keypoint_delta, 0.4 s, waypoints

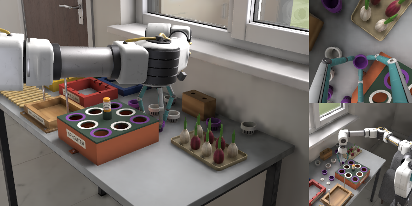R 12 573 1228, 0 100 1, -76 0 -64, 44, tips 0 -28 199, 25 14 200, -24 14 199. Base. Camera 605, 0 38 92, 100 0 0

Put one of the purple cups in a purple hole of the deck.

R494444498488499491511499510t500508498i489494497m511493497 B500500500
